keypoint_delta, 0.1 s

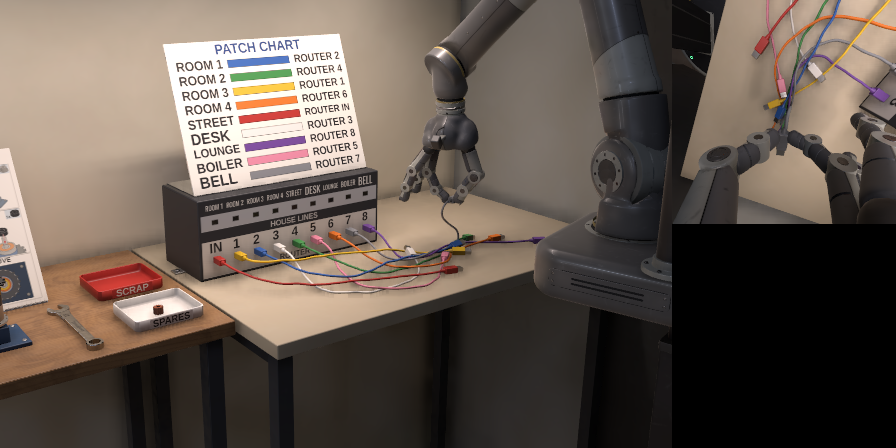R 244 473 1754, 6 100 6, -88 2 48, 8, tips 0 -17 175, 30 95 176, 0 14 177, -30 95 176. Base. Camera 604, 0 29 96, 100 0 0

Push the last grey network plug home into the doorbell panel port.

R461494494491500512502500494t500523489i500500500m500463479r500500500 B500500500
